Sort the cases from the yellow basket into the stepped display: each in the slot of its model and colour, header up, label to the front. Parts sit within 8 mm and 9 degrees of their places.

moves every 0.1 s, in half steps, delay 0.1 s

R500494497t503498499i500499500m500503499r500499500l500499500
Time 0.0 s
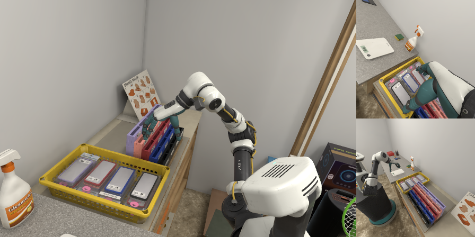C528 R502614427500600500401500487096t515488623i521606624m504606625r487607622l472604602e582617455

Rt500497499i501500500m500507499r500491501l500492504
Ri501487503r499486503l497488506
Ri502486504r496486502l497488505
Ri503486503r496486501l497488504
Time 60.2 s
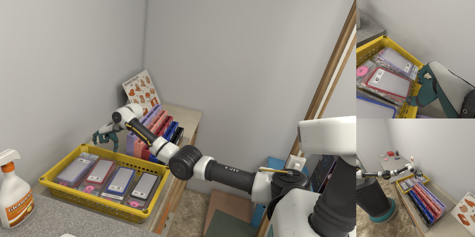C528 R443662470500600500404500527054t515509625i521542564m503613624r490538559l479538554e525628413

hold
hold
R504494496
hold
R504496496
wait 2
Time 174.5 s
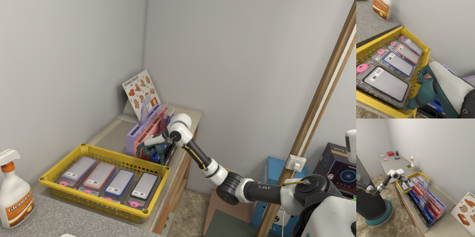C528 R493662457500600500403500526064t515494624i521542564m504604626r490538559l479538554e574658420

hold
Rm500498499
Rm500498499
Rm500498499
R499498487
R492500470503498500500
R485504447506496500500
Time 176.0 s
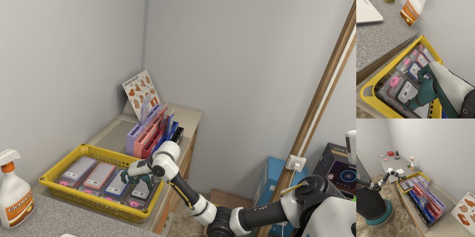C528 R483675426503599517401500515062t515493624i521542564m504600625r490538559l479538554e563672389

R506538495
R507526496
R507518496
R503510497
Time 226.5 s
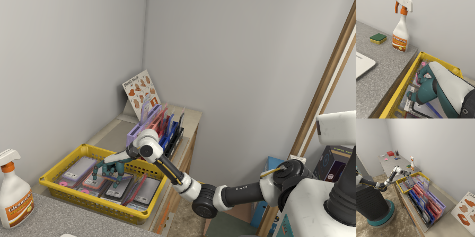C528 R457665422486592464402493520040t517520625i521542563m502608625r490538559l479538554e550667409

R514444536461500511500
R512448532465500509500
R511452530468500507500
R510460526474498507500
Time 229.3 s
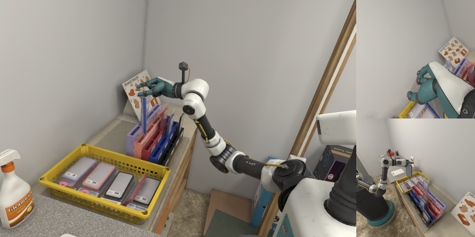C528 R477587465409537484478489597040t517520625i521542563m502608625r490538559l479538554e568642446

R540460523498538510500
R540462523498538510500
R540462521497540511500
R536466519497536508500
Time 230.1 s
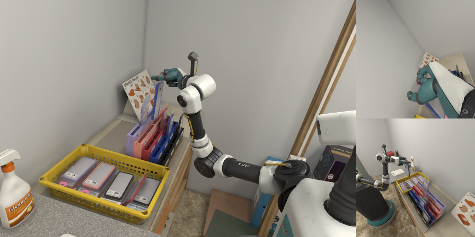C528 R490574476407525526525493597040t517520625i521542563m502608625r490538559l479538554e551642436

R504494499499502501500
hold
hold
hold
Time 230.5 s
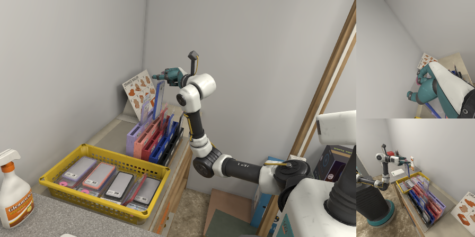C528 R491574476407525527527494596040t517520625i521542563m502608625r490538559l479538554e550641435

hold
hold
R502494496
hold
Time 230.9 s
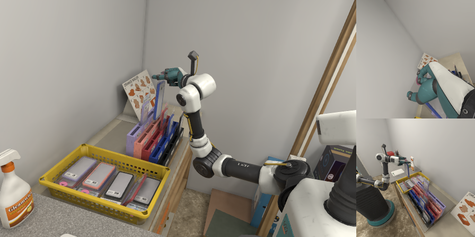C528 R491574476407525527527494596040t517520625i521542563m502608625r490538559l479538554e550641435

hold
R502496496
hold
hold
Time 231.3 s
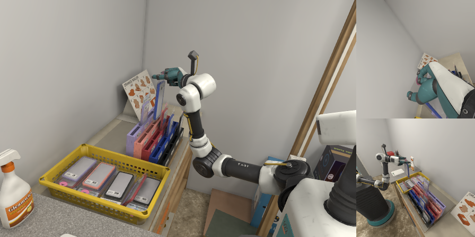C528 R491574476407525527527494596040t517520625i521542563m502608625r490538559l479538554e550641435

B500498500
B499491500
R503496497 B498481500
B497471500
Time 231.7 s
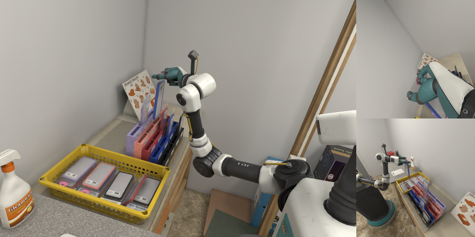C528 R491573477407525527527494596040t517520625i521542563m502608625r490538559l479538554e550641436

R507500507500500500500 B497463500
B496458500
B496455499
B496455499
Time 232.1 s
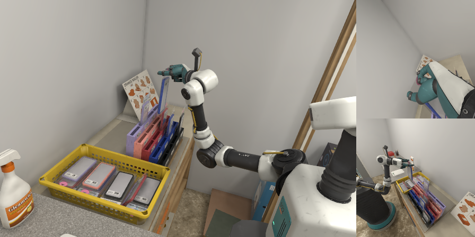C528 R496574494407525527527494596040t517520625i521542563m502608625r490538559l479538554e555641451

B496457500
B496462500
B497469500
B498477499
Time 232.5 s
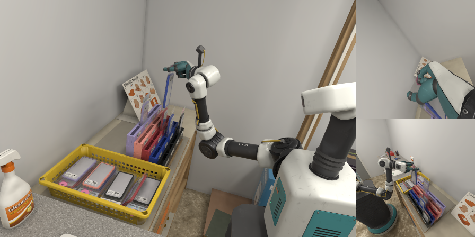C528 R500574511407525527527494596040t517520625i521542563m502608625r490538559l479538554e558641467

B499488500
hold
hold
hold
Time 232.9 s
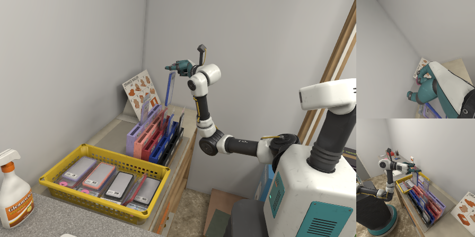C528 R502574514407525527527494596040t517520625i521542563m502608625r490538559l479538554e559641472

hold
hold
hold
hold
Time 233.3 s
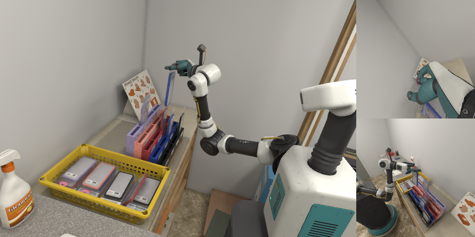C528 R502574515407525528527494596040t517520625i521542563m502608625r490538559l479538554e560641473

hold
hold
hold
R503496500
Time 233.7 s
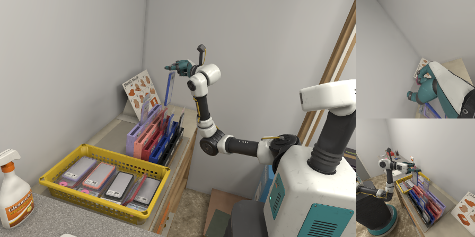C528 R501574514407525527527494596040t517520625i521542563m502608625r490538559l479538554e560641473

R504500502501498499500
R501512501504498496500
R500526500507498496500
R500550497507498496500
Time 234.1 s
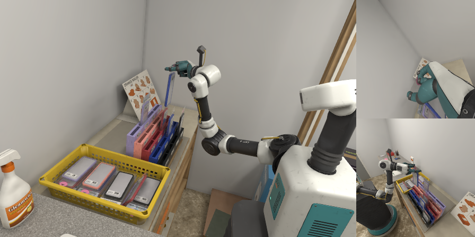C528 R501576515407526527526492596040t517520625i521542563m502608625r490538559l479538554e562642475

R500572494507498496500
R499592490509500498500
R498602489509500498500
R497604484509500498500
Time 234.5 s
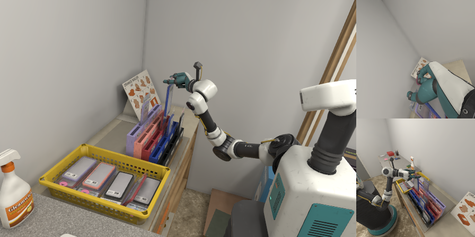C528 R501592515408526528525486596040t517520625i521542563m502608625r490538559l479538554e577651479

R498600486506500497500
R498592486506500497500
R496584487506498497500
R498574489506498497500
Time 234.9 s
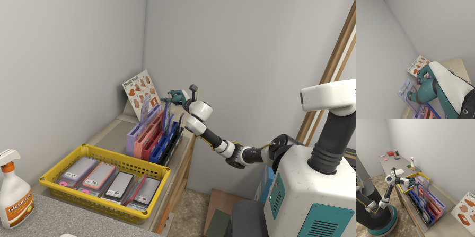C528 R501613512408527530525481595040t517520625i521542563m502608625r490538559l479538554e594660478

R498560491504500499500
R499542493
R497526494
R499510496501500499500
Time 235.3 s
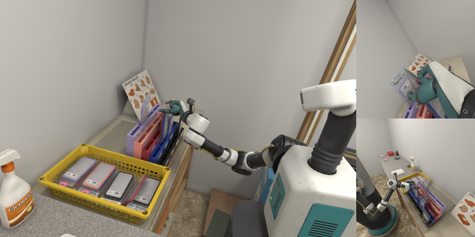C528 R500624511408527530525478594040t517520625i521542563m502608625r490538559l479538554e601666474

hold
hold
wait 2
R500496497501500501500
R500494497
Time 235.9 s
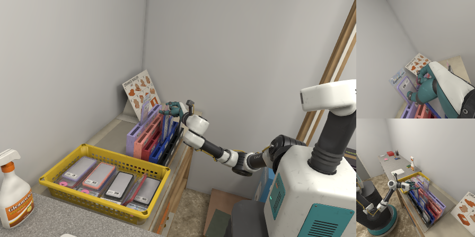C528 R500626511409527530525478594040t517520625i521542563m502608625r490538559l479538554e601667473

hold
hold
R500496497
hold
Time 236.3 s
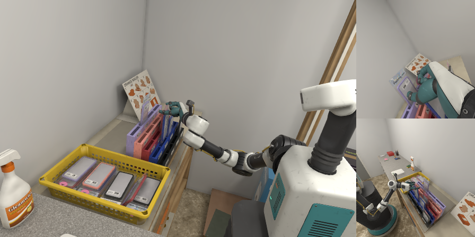C528 R500625511408526530525478594040t517520625i521542563m502608625r490538559l479538554e602667473

hold
R500498497
hold
R499502499
R500504497
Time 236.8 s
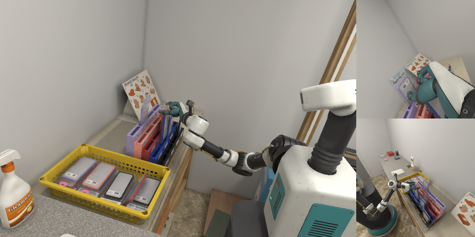C528 R500626511408526530525478594040t517520625i521542563m502608625r490538559l479538554e602667473

R500508497
R500508497
R500510497
R500508494
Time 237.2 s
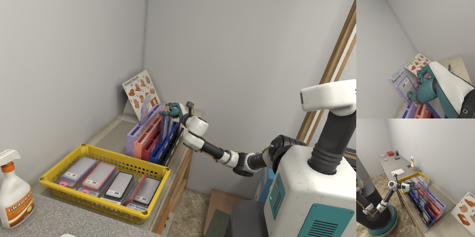C528 R500627512408526530525477594040t517520625i521542563m502608625r490538559l479538554e603667473

R499506490
R499504493497500500500
R500504500496500501500
R503502506494500503500
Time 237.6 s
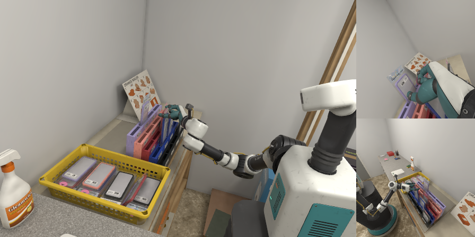C528 R500630511408527530525478594040t517520625i521542563m502608625r490538559l479538554e603669471

R504504507493500501500
R504502507493500501500
R502502509
R502502509496500501500
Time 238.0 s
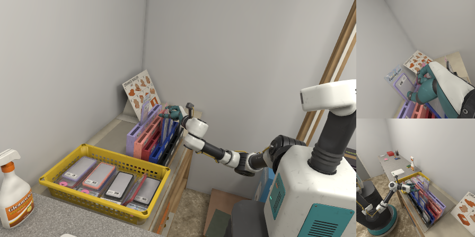C528 R500631513408527529525483595040t517520625i521542563m502608625r490538559l479538554e605667474

R503504506496500501500
R501504504496500501500
R501506504
R501506504497500500500
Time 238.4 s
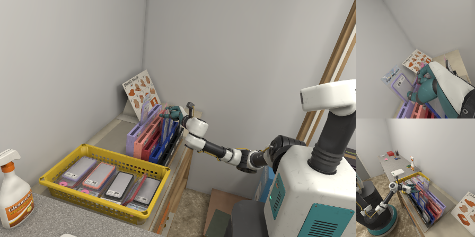C528 R501632514408527528525486596040t517520625i521542563m502608625r490538559l479538554e607665476

R501506501
R503508497
R506508495
R506506495
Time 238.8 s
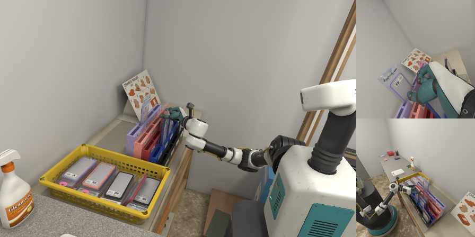C528 R501635515408528528525487596040t517520625i521542563m502608625r490538559l479538554e609664477

R507506496
R507506496
R509506495
R507506493
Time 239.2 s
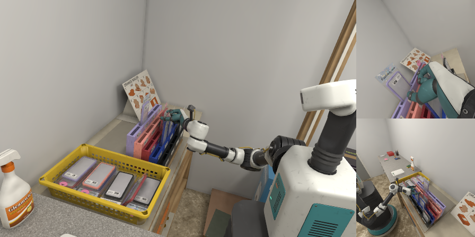C528 R503637515408527528525487596040t517520625i521542563m502608625r490538559l479538554e612663478

R506506495
R503508497
R500508497
R497508497
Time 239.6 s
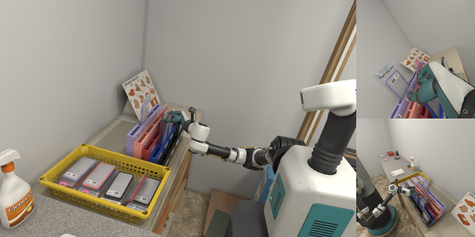C528 R504639515408527528525487596040t517520625i521542563m502608625r490538559l479538554e614662478

R496508498
R494508500
R493508498
R493508498
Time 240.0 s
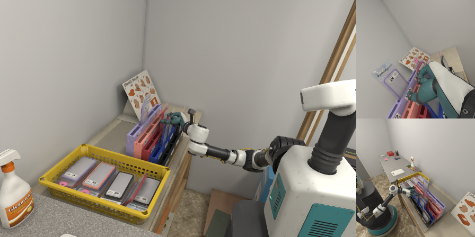C528 R503641515408527528525487596040t517520625i521542563m502608625r490538559l479538554e614664476

R496508498
R497506497
R499504499
R500504497
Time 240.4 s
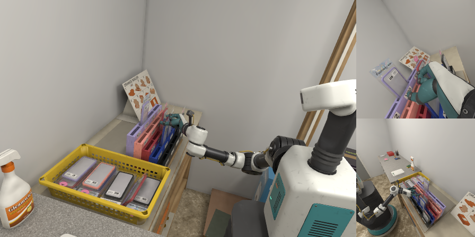C528 R502643515408527528525487596040t517520625i521542563m502608625r490538559l479538554e612666474

R500506497
R499496499
hold
hold
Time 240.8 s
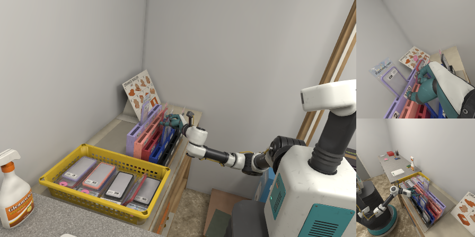C528 R502644515408527528525487596040t518520625i521542563m503608625r490538559l479538554e613666474

hold
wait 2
Rt498493500m500506499
Rt496483499m500509498
Rt496481498m500510497
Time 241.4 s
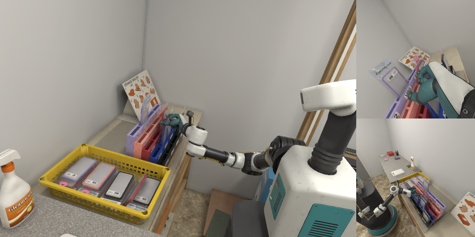C528 R502643515408527528525487596041t517519625i521542563m503609625r490538559l479538554e612666474

Rt497485498m500508497
Rt500499500m500501500
Rt502506501m500497501
Rt502508501m500496502
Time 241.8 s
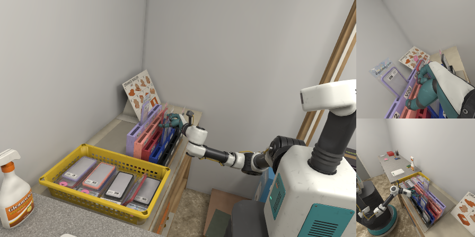C528 R502643515408527528525487596064t513501624i521542563m503619622r490538559l479538554e612666474

hold
Rt501503500
hold
hold
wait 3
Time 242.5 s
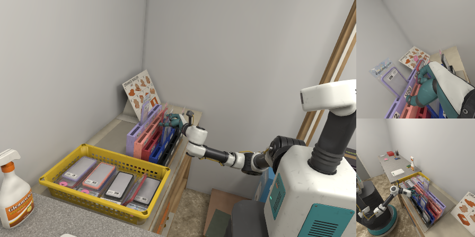C528 R502643515408527528525487596054t516510625i521542563m503615624r490538559l479538554e612666474

R500498497
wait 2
R504478496
R510458493
R515452492
R515460492
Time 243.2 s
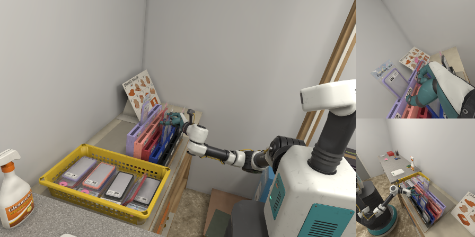C528 R503640515408527528525487596054t516510625i521542563m503615624r490538559l479538554e613664477

R515466492
R515466492
R515466492t500501500m501501499
R507464481503496495500t499501500e525382558
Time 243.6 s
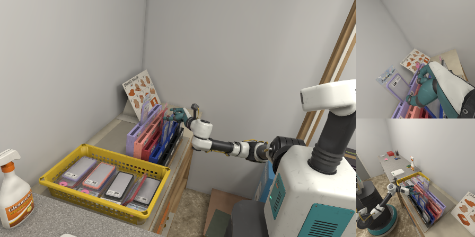C528 R506633514408527528525487596054t516510625i521542563m503615624r490538559l479538554e617653485

R494462463508488485500e502430533
R481468452510480475500e485486508
R473482455512476471500e477538486
R468498461513474472500e464574468
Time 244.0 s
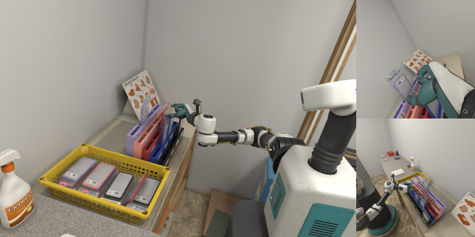C528 R506627508409535522517481597054t515511624i521542563m504616623r490538559l479538554e619639492

R462508464511474474500
R458510462511474474500
R454512461513474472500
R453516462516474473500
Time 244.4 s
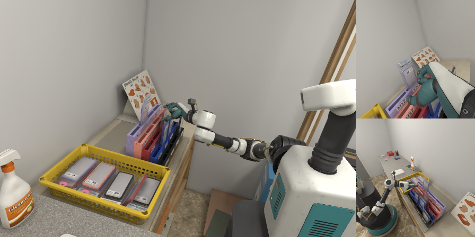C528 R500629501414551510495473596054t515511624i521542563m504616623r490538559l479538554e608656483

R453520462514474474500
R452522465513474472500
R448524466513474472500
R448524469513474472500
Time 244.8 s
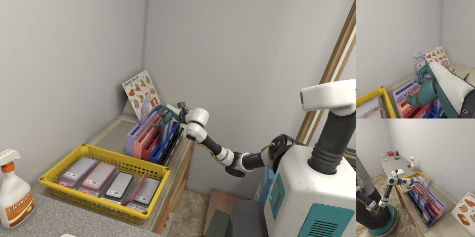C528 R490634493425566500472468590054t515511624i521542563m504616623r490538559l479538554e591668470

R444528470513472472500
R442528471513474472500
R442528471514474474500
R442528471513474475500
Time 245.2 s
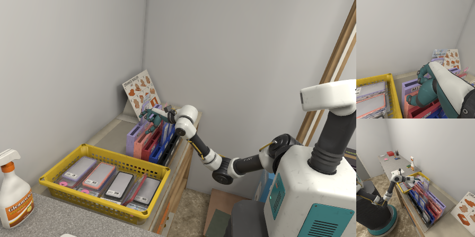C528 R479640488440579493449468580054t515511624i521542563m504616623r490538559l479538554e575669459

R442530471513474475500
R441532470511472474500
R441532470513472472500
R441530470513474475500
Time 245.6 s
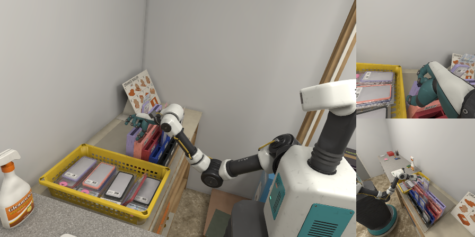C528 R468648482457590490430473566054t515511624i521542563m504616623r490538559l479538554e561666449

R439530471513474475500
R441532470513474475500
R441532470513474475500
R442532468513474475500
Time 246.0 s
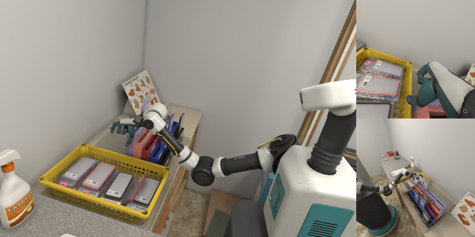C528 R456655477476597492414483549054t515511624i521542563m504616623r490538559l479538554e549657442

R446530470513474475500
R453528472511476479500
R463522477509480484500
R476514482506486489500
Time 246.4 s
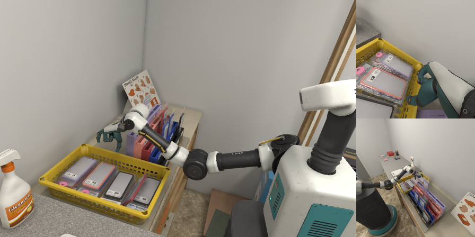C528 R445662471494600497405496531054t515511624i521542563m504616623r490538559l479538554e538645436

R489506488
hold
hold
hold
